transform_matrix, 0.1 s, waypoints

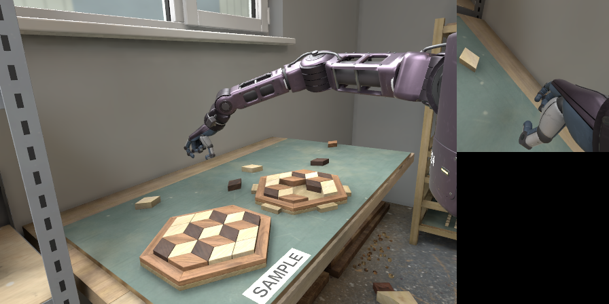R 662 -336 97, 0 2 -100, 99 -14 0, 26, tips 13 12 90, 13 66 91, 5 36 62, -9 34 55, -18 33 50. Base. Camera 250 470 359, 35 -90 -26, -93 -35 -5
matrix: 0.142 0.990 0.002 0.662 0.990 -0.142 0.016 -0.336 0.016 -0.001 -1.000 0.097; gripper: 0.026; thumb: 0.013 0.012 0.090; index: 0.013 0.066 0.091; middle: 0.005 0.036 0.062; ring: -0.009 0.034 0.055; little: -0.018 0.033 0.050
base: 0.000 0.000 0.000

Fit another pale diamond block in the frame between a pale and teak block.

matrix: 0.259 0.966 0.005 0.677 0.966 -0.260 0.001 -0.338 0.002 0.005 -1.000 0.085; index: 0.014 0.065 0.091; middle: 0.005 0.037 0.061
